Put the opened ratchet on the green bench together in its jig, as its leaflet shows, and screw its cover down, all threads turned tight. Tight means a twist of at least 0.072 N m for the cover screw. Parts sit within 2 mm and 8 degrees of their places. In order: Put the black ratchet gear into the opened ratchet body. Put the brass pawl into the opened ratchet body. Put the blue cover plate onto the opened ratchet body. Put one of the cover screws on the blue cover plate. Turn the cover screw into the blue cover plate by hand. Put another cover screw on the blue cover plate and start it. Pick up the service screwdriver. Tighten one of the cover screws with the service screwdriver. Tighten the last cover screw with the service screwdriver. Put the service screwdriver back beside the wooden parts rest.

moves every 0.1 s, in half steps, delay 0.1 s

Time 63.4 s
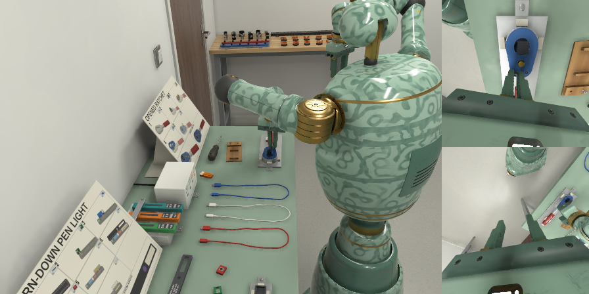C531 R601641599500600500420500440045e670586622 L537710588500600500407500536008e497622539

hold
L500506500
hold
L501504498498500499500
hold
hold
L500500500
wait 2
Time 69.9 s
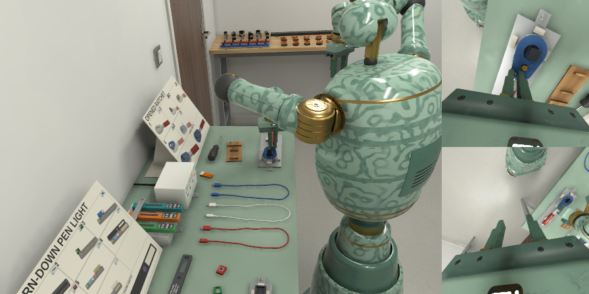C531 R601641599500600500420500440045e670586622 L537710588500600500400500501008e497621538

L500500500500560500500
L500500500500574500500
L501500498500586500500
L502500501500592500500e496516495
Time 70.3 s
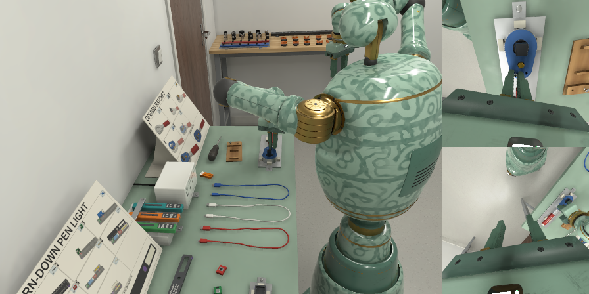C531 R601641599500600500420500440045e670586622 L537710588500600500412500547008e496624537

L502500501500594500500
L502500501501590498500
L502500501501584498500
L502500501500560500500
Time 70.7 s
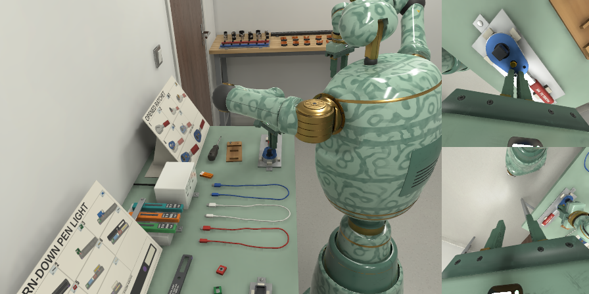C531 R601641599500600500420500440045e670586622 L537710587500600500467500594008e495629536

L502500501500528500500
hold
hold
L502498501500500500510
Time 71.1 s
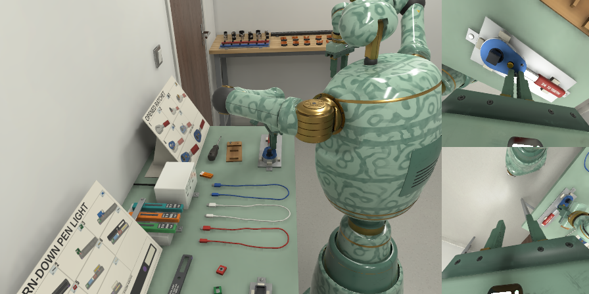C531 R601641599500600500420500440045e670586622 L537710587500600500479500598008e494630536

L502498501500500500506
L500500500
hold
hold
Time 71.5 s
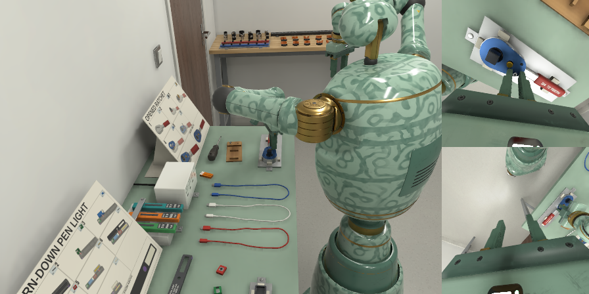C531 R601641599500600500420500440045e670586622 L537710588499600500480500598014e495630536

hold
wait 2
L497476501
L488458505500502500500
L459464521500518500500
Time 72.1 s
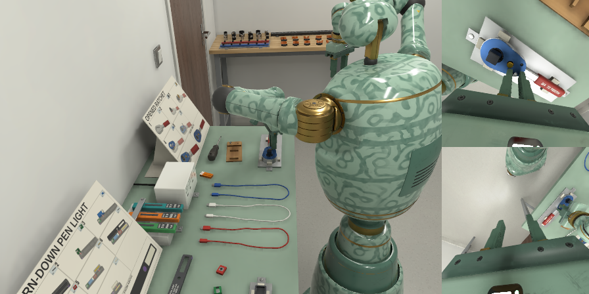C531 R601641599500600500420500440045e670586622 L536707588500600500480500598014e494627535

L429482538501536498510
L412494547501544498500
L408500550500544500500
L409500548502544501500
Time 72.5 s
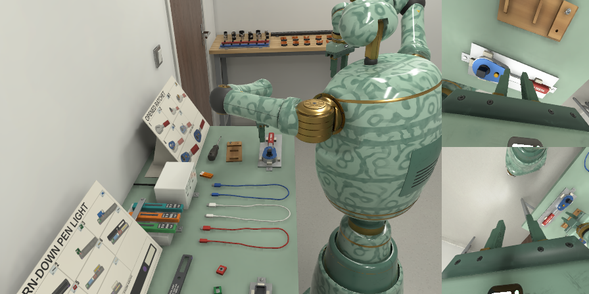C531 R601641599500600500420500440045e670586622 L523703595500600500501500600024e492629533

L408498550502544501500
L409498548502542501500
L416502545502540501500
L438516534502530501500
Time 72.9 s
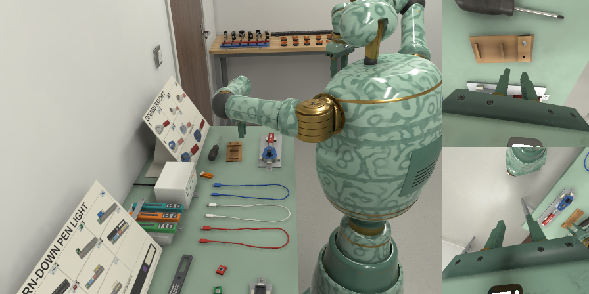C531 R601641599500600500420500440045e670586622 L501703606501600500535500594024e496636537

L461528522501520503500
L483532511
L495524504
L500514500502500501500
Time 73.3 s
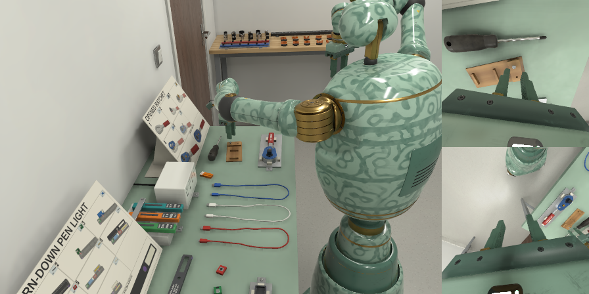C531 R601641599500600500420500440045e670586622 L494708610500600499547501588024e499640540

L500504500
hold
hold
hold
L496514495500500500493e500502500
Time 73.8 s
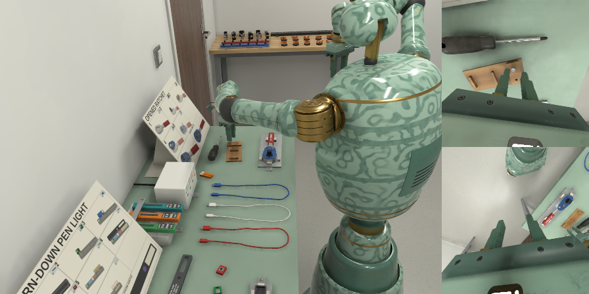C531 R601641599500600500420500440045e670586622 L494710610500600500547500588024e500641540

L492528493e501508498
L494528494
L498520499
hold
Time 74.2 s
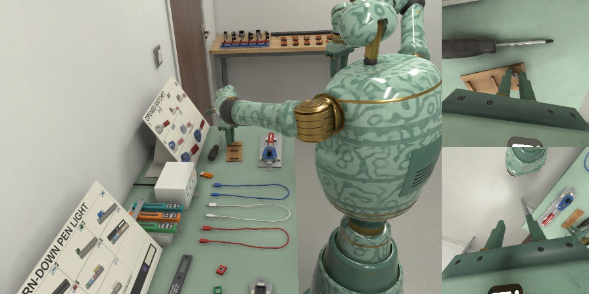C531 R601641599500600500420500440045e670586622 L492715609500600500547500588017e500643540

hold
L501502498
hold
hold
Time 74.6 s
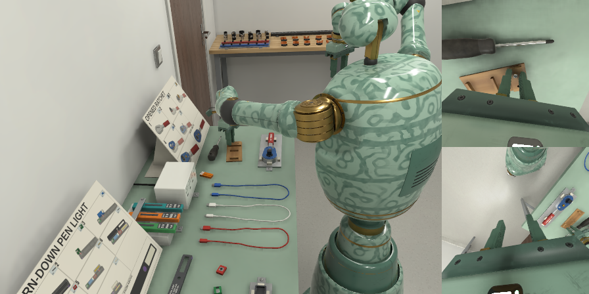C531 R601641599500600500420500440045e670586622 L493715609500600500547500588017e500643540

hold
hold
L501498498
L501494498
L500492500
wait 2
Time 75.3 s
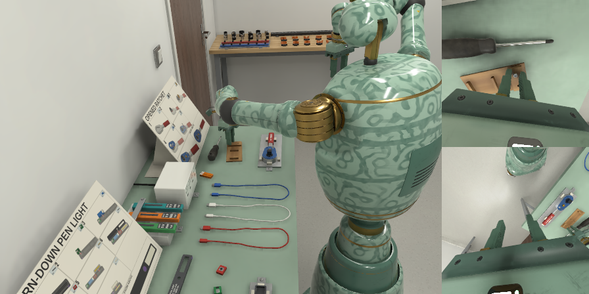C531 R601641599500600500420500440045e670586622 L493715609500600500547500588017e500642540

L501498498500500500483
hold
hold
L500500500
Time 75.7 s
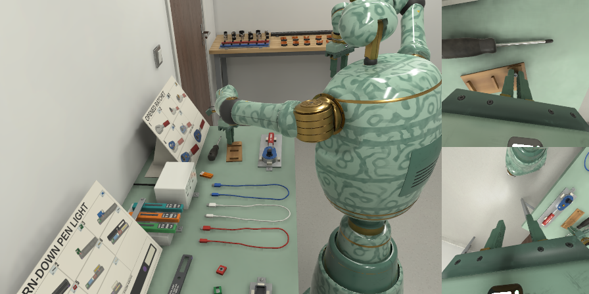C531 R601641599500600500420500440045e670586622 L493714609500600500547500588008e500642540

hold
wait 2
L501472498
L507448495
L534446480
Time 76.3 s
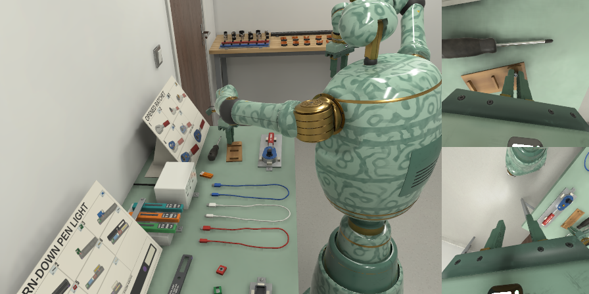C531 R601641599500600500420500440045e670586622 L493713609500600500547500588008e499641539

L564460462
L585478449e468470466
L599492441
L602500440
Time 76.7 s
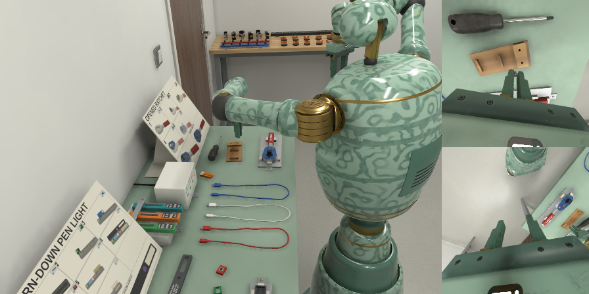C531 R601641599500600500420500440045e670586622 L504704603499600501547500588008e493634533

L597500444
L584500451
L571502459
L548508472
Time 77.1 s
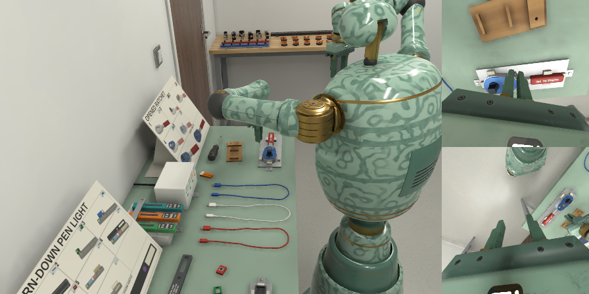C531 R601641599500600500420500440045e670587622 L526704590499600501547499588008e490631531

L527512485498500499500
L512508495
hold
L501500498
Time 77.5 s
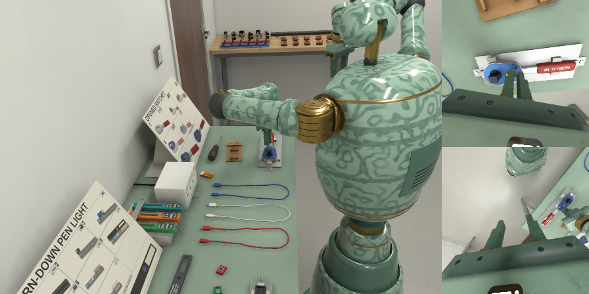C531 R601641599500600500420500440045e670587622 L531705588500600500547500588008e491632531

hold
hold
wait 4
L499500502
L495504504
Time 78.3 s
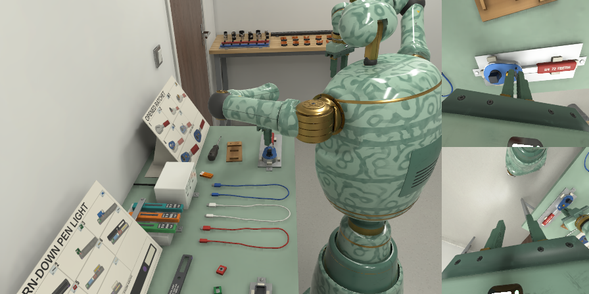C531 R601641599500600500420500440045e670587622 L531706588500600500547500588008e491632531

L495506504
L497508501
L500506500500506500500
L501506498500518500500
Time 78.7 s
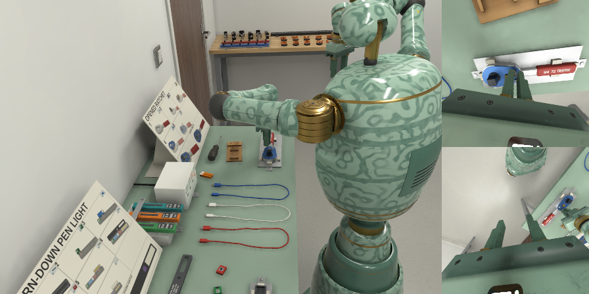C531 R601641599500600500420500440045e670587622 L530707588500600500548500587008e491634531

L503504499500528500500
L500502500500532500500
L500502500500534500500
L500502500500532500500
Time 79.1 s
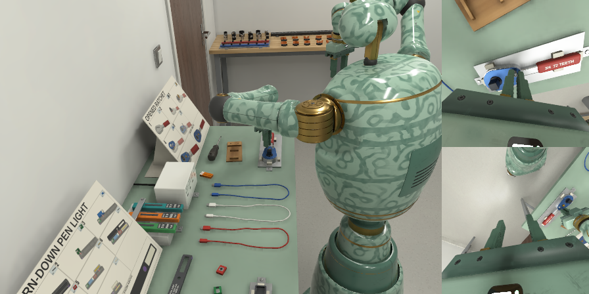C531 R601641599500600500420500440045e670587622 L531708588500600500564500577008e491635531

L501502498500532500500
L500502500501532498500
L500502500501534498500
L501502498500532500500
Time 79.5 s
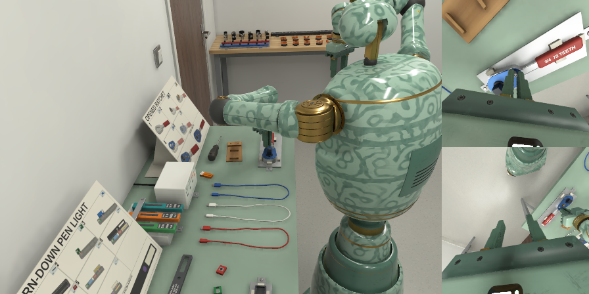C531 R601641599500600500420500440045e670587622 L531709588500600500581500559008e491637531

L501502498500532500500
L501504498500532500500
L500502500500532500500
L500504500500532500500
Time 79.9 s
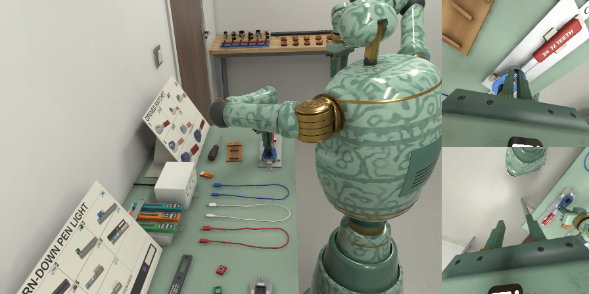C531 R601641599500600500420500440045e670587622 L531709588500600500593500538008e491639530

L501504498500536500500
L503502499500542500500
L502500501501548498500e501502498
L502500501501550498500
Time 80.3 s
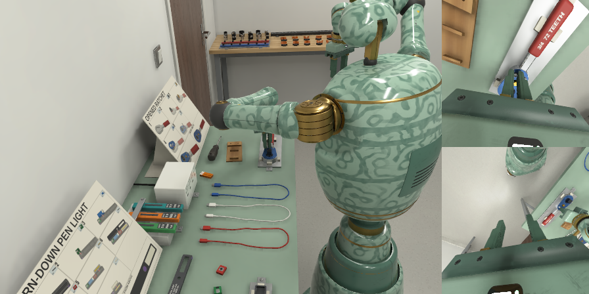C531 R601641599500600500420500440045e670587622 L530710588500600500600500509008e491641530

L502500501500540500500
L502500501500520500500
hold
hold
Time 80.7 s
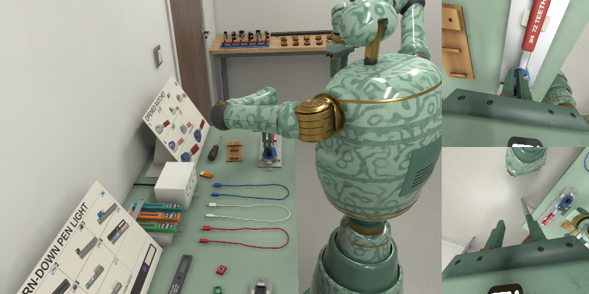C531 R601641599500600500420500440045e670586622 L530710588500600499599500486008e492641530

L500500500500500500500
hold
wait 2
L500500500500500500500
hold
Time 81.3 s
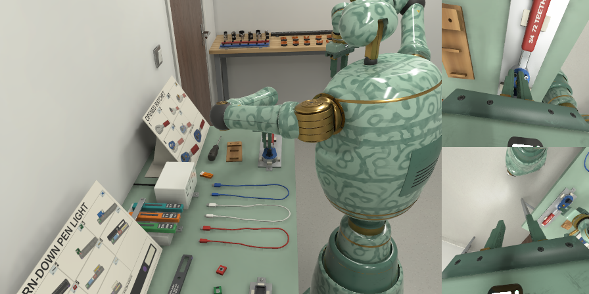C531 R601641599500600500420500440045e670586622 L530710588500600499599500486008e492641530

hold
hold
L500500500500500500510
L500500500500500500506
hold
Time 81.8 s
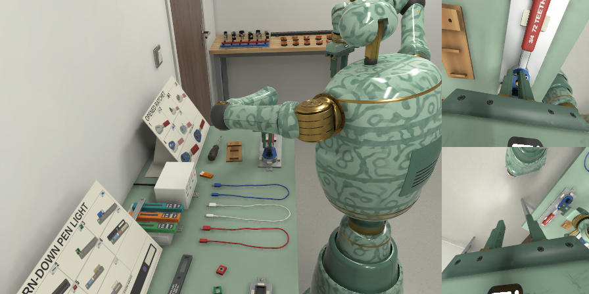C531 R601641599500600500420500440045e670586622 L530710588500600499599500486018e492641530

hold
L501498498
hold
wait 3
L495482502502488501500
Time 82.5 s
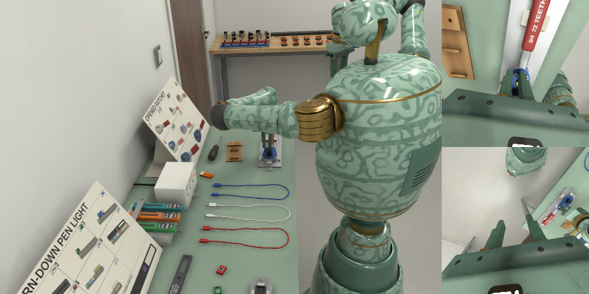C531 R601641599500600500420500440045e670586622 L530710588500600499599500486014e492641530

L486468504502474501500
L469476506500448500500
L454492509500424500532
L446500511500410500500
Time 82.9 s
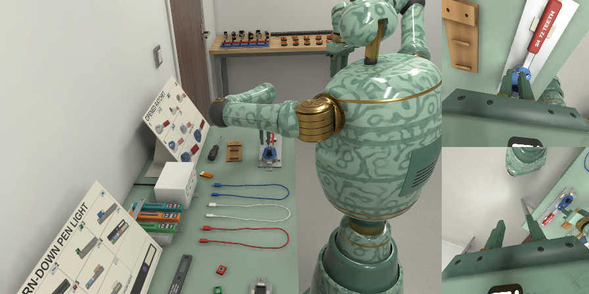C531 R601641599500600500420500440045e670586622 L527706589500600500600500506014e490638529

L443500512500408500500
L443500512500408500500
L445500513501408503500
L445500513501408503500
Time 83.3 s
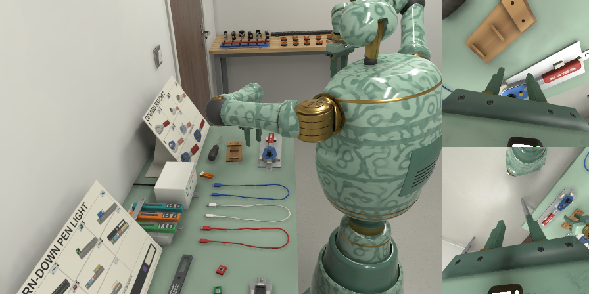C531 R601641599500600500420500440045e670586622 L514706592501600500569500573046e488634527

L443500512500408500500
L445500513500410500500
L446500511499408502500e503484504
L446500511501408503500e502484508
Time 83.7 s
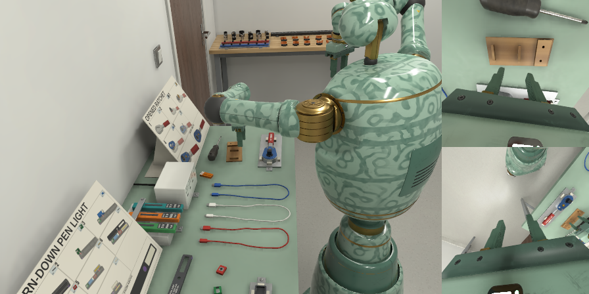C531 R601641599500600500420500440045e670586622 L503706594501600500516500599046e488633527

L445498513502408501500e502490508
L445500513500410500500e506494510
L443500512500410500500e508494511
L446500511499410502500e510498515
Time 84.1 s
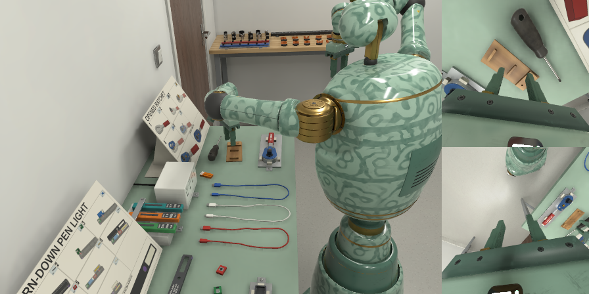C531 R601641599500600500420500440045e670586622 L491706597500600500450500587046e489631528

L448500512501412503500e510498515
L453500511502422501500e510500515
L461498508502436501500
L475502504500458500500
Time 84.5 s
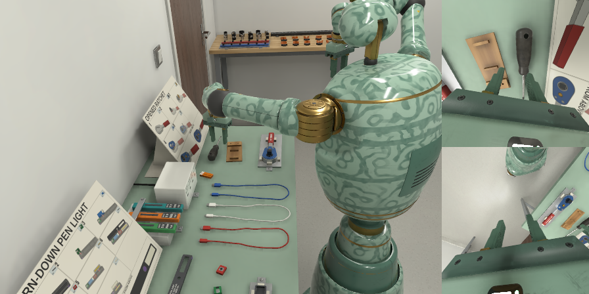C531 R601641599500600500420500440045e670586622 L480707599500600500408500540046e491630531

L486506501500476500500
L495504502500488500500
hold
hold
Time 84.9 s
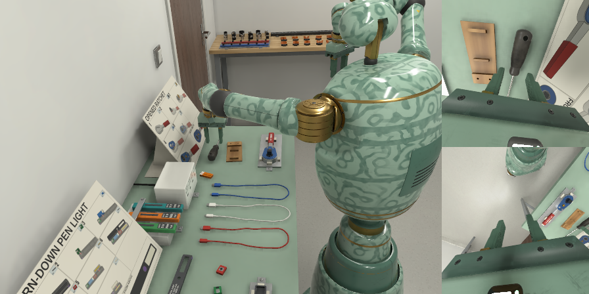C531 R601641599500600500420500440045e670586622 L476708600501600500402500518046e493632533

hold
hold
L501514494500502500500
L501530489500504500500
L500538491
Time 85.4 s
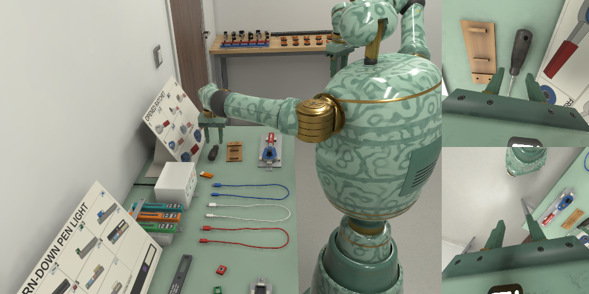C531 R601641599500600500420500440045e670586622 L476709600500600500402500518046e492632533

L499534497
L500524500
L500514500
L501508498
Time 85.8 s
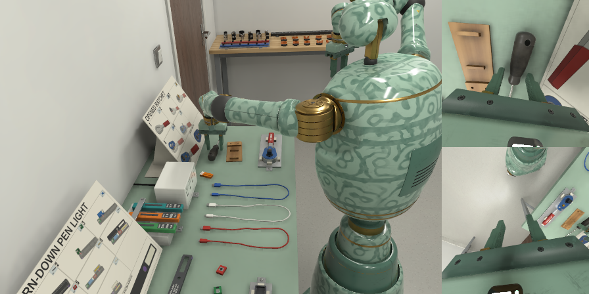C531 R601641599500600500420500440045e670586622 L476716599500600500402501520046e493636533

hold
hold
L500498500500500500460
L500498500500500500460
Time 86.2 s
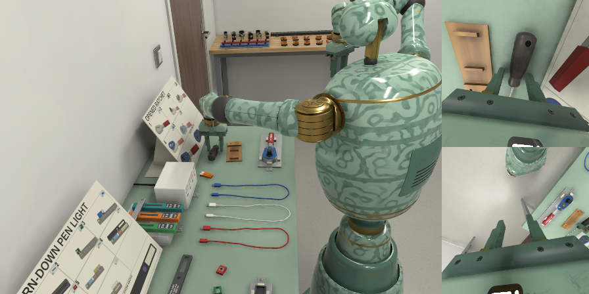C531 R601641599500600500420500440045e670586622 L476717599500600500402500520045e493637533

L500498500500500500468
hold
hold
hold
L501472498
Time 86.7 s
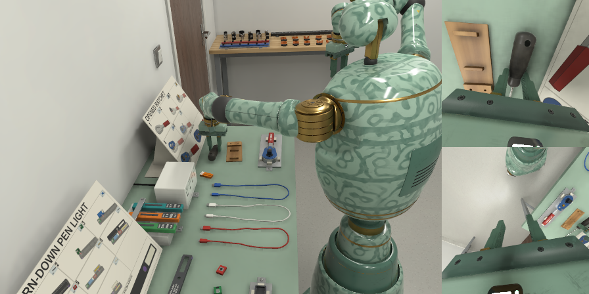C531 R601641599500600500420500440045e670586622 L476717599500600500402500520028e493637533

L503444499499496502500
L506422497499480502500e488442489
L515414494497464501500
L530418491494448499500
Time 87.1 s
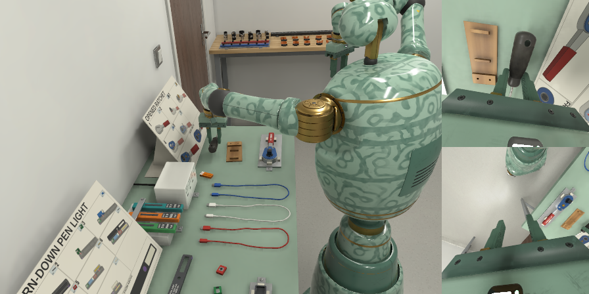C531 R601641599500600500420500440045e670586622 L478702598499600499400499506028e491627531

R497500498500504500506 L550430489489436499500
R475500495500520500500 L572448485486430497500
R449500490500542500500 L589460483483430493500
R422500484500564500500 L605472480481432489500e511476509
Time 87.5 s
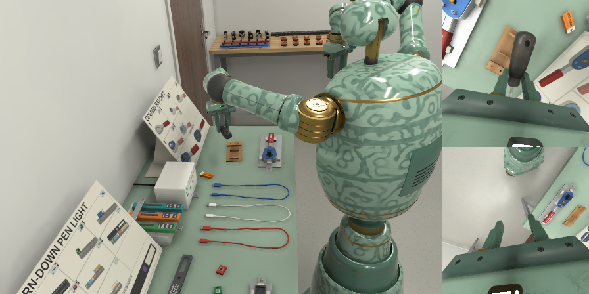C531 R598641599500600500414500448051e667585623 L489691596502600493406500465028e492618531

R406500480500582500500 L615480479480432487500e509490509
R405500477500588500500 L621488480478434481500e505506507
R412498477502590501500 L625490480479436477500e503508506
R420498479501590503500 L625496480479438472500e496522500
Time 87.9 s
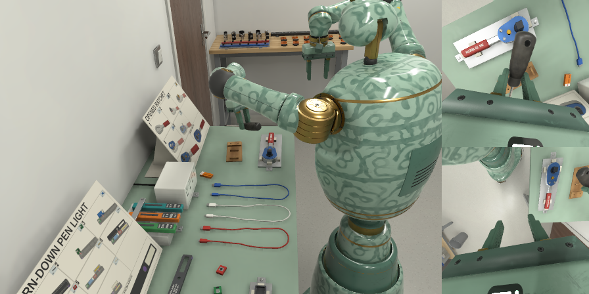C531 R579641595501600500400501505051e648581621 L513688593519597483434500425028e494615533

R425498479501590503500 L624498482482440467500e485538490
R432498478499590502500 L613500485485442462500e478550478
R438496479500590500500 L604498486487442458500e473562467
R446496482500590500500 L591494489490444456500e468564455
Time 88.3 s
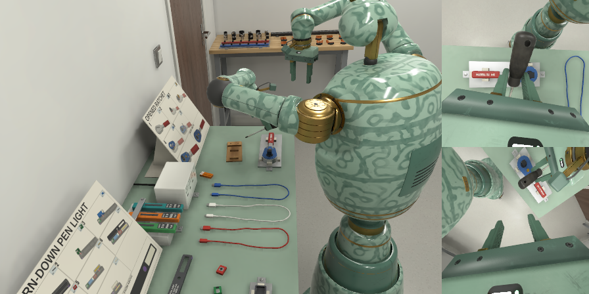C531 R563641591501600500425501566051e632579617 L538687589549586486472500404028e491621531

R452498480502590501500 L578490491494444453500e467558445
R457500483502590501500 L559484496500446450500e467566431
R462498486501590503500 L537478500506448448500e470576417
R466502488501590503500 L516472500509450446500e477584410
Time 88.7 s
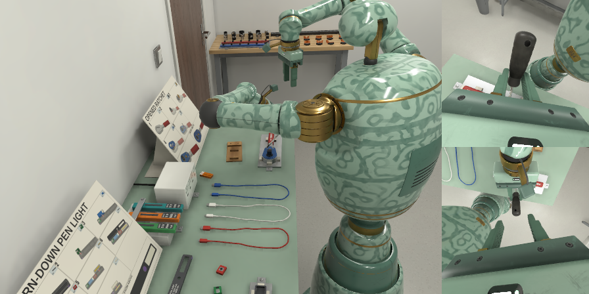C531 R553641587501600500481500598051e621578611 L552685588576565509511501401028e485634520

R466506491500590500500 L496466503514452446500e486588401
R464510494500590500500 L474460506517454448500e497590398
R463514500500586500500 L456456505520458452500e513590402
R462518506500574500500 L447458505521464459500e521582416
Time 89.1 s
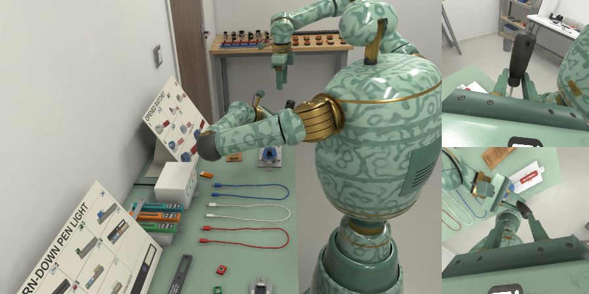C531 R544643586500600500553500585051e613579606 L548677589585527545547500412028e482656495

R461520508502560501500 L444464506519472469500e526568437
R467518509502544501500 L457474504514480478500e523550458
R476512507500528500500 L471482502509486484500e518532476
R488506505500514500500 L487490502505494491500
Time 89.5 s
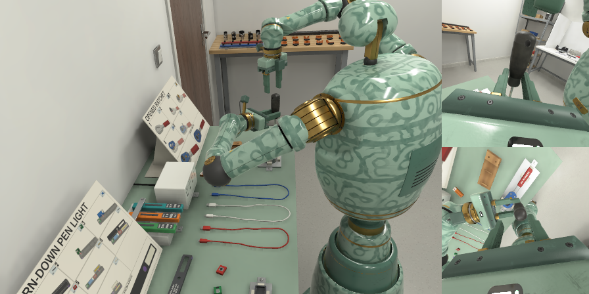C531 R537647588500600500578500562051e607581604 L539671589580507560560500420028e486666485

hold
hold
L503498499
hold
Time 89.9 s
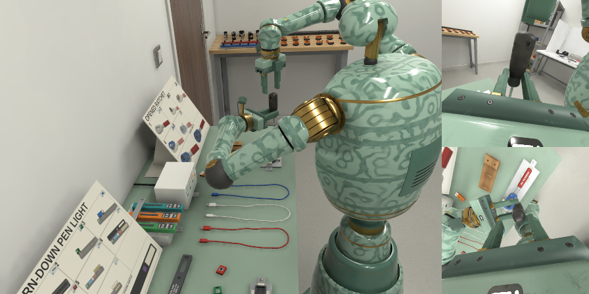C531 R536647588500600500580500561051e606582604 L538670589580506560560500420028e487667485

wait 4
R503498499
hold
hold
hold
R511526501
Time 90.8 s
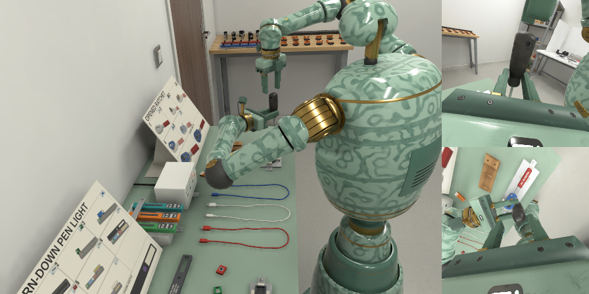C531 R537647588500600500579500561051e606582604 L539670589580506560560500420028e487667485

R518552505
R513570505
R506570501
R501558498e489522508
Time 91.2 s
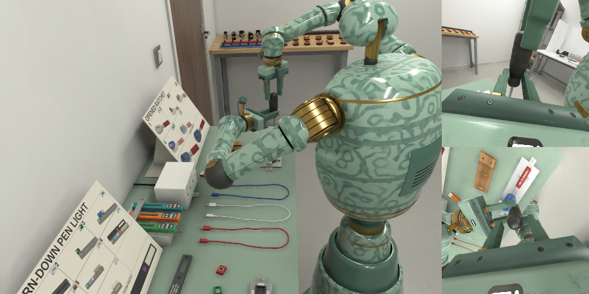C531 R539656589500600500579500561051e607585607 L539670589580506560560500420028e487667485

R501538498
R501518498
hold
hold
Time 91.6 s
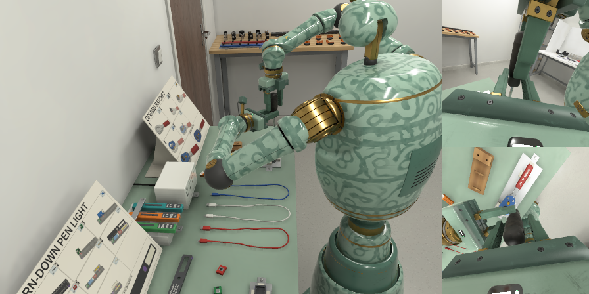C531 R539665589500600500580500561051e605589609 L539670589580506560560500420028e487667485

R500498500500500500460
R500498500500500500460
R501498498500500500466
hold
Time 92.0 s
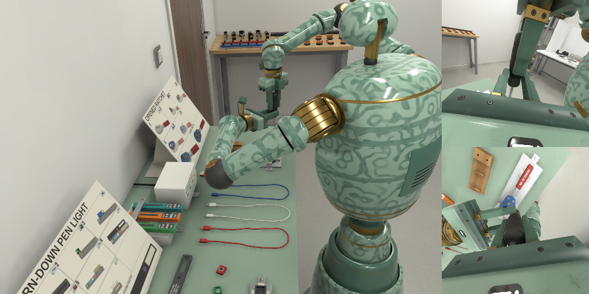C531 R539665589500600500580500561029e605589609 L539670589580506560560500420028e487667485

hold
hold
L500500500500500500528
hold
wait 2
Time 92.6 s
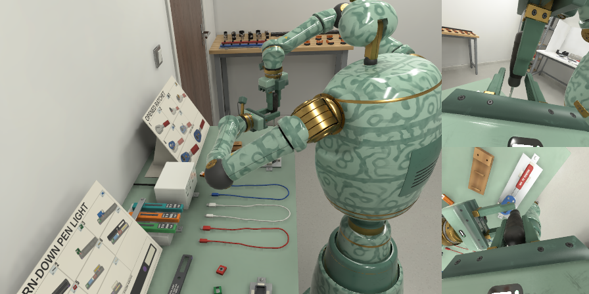C531 R539665589500600500580500561029e605589609 L538670589580506560560500420056e487667485

hold
hold
R500502500499454502500 L483502486498500503500e500498484
R500504500499408502500 L462506470496500507500e501496466
R499504497500388500500 L445508456493500508500e503498454
